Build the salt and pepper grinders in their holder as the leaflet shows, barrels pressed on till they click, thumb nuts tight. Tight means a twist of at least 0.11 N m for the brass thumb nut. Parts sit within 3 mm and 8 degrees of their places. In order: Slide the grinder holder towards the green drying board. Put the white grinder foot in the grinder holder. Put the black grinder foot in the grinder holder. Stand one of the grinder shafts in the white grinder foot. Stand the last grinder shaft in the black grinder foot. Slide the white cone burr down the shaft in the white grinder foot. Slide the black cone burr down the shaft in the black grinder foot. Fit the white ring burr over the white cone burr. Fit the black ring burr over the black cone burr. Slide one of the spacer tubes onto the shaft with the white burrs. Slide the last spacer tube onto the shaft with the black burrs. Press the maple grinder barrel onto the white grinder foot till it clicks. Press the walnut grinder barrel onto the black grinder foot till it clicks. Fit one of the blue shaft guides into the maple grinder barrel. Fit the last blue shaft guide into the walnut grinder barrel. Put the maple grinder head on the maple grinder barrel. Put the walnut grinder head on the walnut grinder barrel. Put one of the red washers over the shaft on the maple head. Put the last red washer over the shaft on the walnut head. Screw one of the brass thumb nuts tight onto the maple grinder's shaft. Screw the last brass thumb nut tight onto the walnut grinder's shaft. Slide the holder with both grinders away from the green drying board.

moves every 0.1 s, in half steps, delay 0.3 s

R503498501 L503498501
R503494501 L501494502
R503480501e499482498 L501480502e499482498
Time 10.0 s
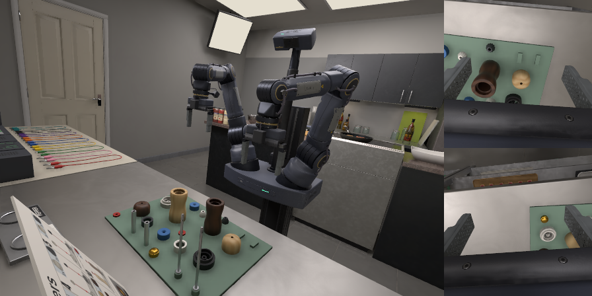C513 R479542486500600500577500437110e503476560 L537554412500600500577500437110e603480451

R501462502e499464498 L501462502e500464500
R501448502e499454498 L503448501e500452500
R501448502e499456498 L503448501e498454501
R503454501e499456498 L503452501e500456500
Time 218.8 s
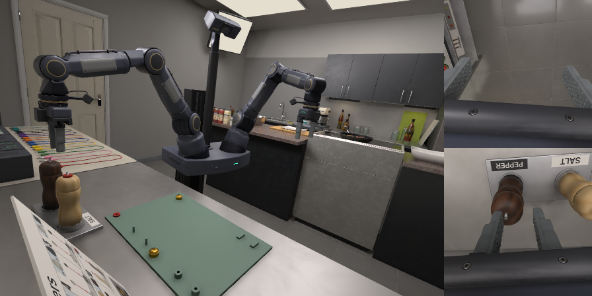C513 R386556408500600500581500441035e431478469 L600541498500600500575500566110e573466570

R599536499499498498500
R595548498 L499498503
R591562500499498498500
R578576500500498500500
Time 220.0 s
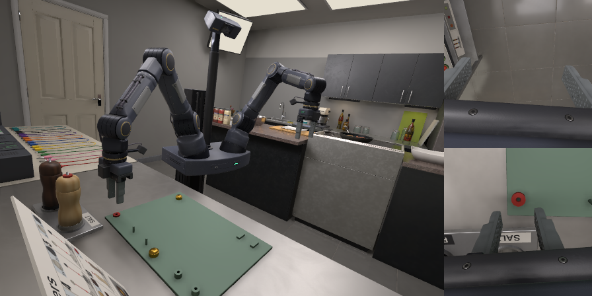C513 R428594407500600500582500443038e442480462 L600540498500600500575500566110e573466570

hold
hold
R499508503
R497522503
R497538503
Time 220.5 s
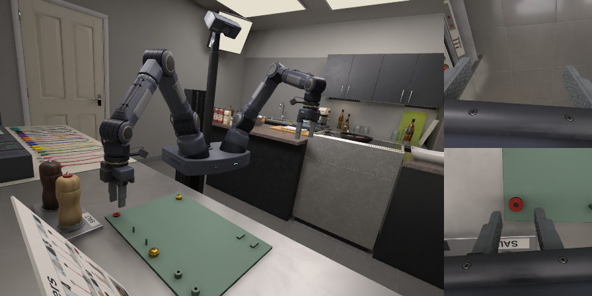C513 R428595407500600500582500443038e442481461 L600540498500600500575500566110e573466570

R497542503
R497536503
R499524503498500501500
hold
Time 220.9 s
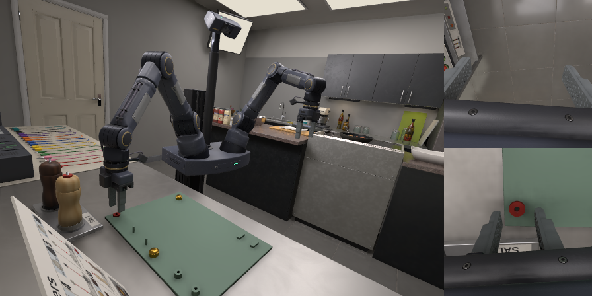C513 R428603407500600500582500443038e441484458 L600540498500600500575500566110e573466570

hold
hold
R499498503500500500475
hold
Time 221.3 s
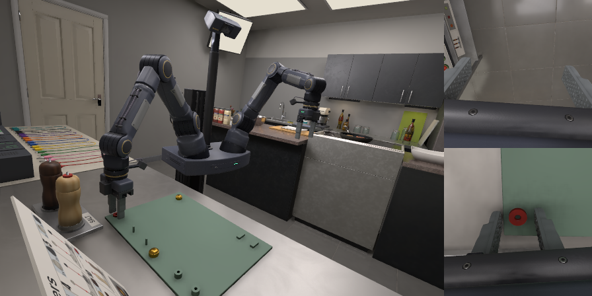C513 R428605407500600500582500443038e441486456 L600540498500600500575500566110e573466570

hold
hold
hold
hold
hold
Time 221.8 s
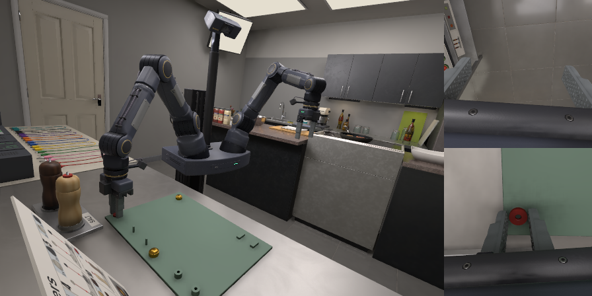C513 R428605407500600500582500443021e441486456 L600540498500600500575500566110e573466570

R501498502500500500490
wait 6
R501480504
R501456504
R499424503
R495400504
